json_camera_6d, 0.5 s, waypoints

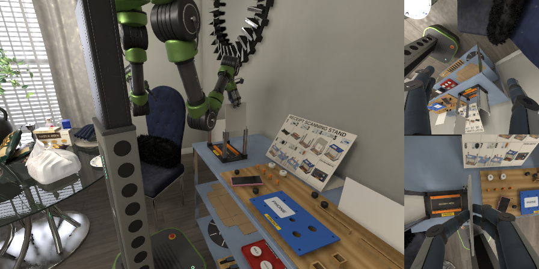R 189 -166 1115, 33 90 29, 32 19 -93, 0, tips 0 -9 145, 12 7 145, -12 5 146. L -388 -245 1442, 31 93 18, 45 -31 84, 126, tips 0 75 145, 12 -74 147, -12 -74 147. Base. Camera 582, -2 -94 -34
{"right": {"position": [0.189, -0.166, 1.115], "rotation": [0.890, -0.397, 0.224, 0.316, 0.185, -0.930], "gripper": 0.000, "thumb": [0.000, -0.009, 0.145], "index": [0.012, 0.007, 0.145], "middle": [-0.012, 0.005, 0.146]}, "left": {"position": [-0.388, -0.245, 1.442], "rotation": [-0.838, 0.181, 0.514, 0.447, -0.313, 0.838], "gripper": 0.126, "thumb": [0.000, 0.075, 0.145], "index": [0.012, -0.074, 0.147], "middle": [-0.012, -0.074, 0.147]}, "base": [0.000, 0.000, 0.000]}

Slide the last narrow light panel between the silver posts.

{"right": {"position": [0.190, -0.175, 1.113], "rotation": [0.890, -0.397, 0.224, 0.316, 0.185, -0.930], "gripper": 0.000, "thumb": [0.000, 0.012, 0.135], "index": [0.012, -0.011, 0.137], "middle": [-0.012, -0.018, 0.131]}, "left": {"position": [-0.388, -0.245, 1.442], "rotation": [-0.837, 0.181, 0.517, 0.449, -0.314, 0.837], "gripper": 0.126, "thumb": [0.000, 0.075, 0.145], "index": [0.012, -0.074, 0.147], "middle": [-0.012, -0.074, 0.147]}, "base": [0.000, 0.000, 0.001]}
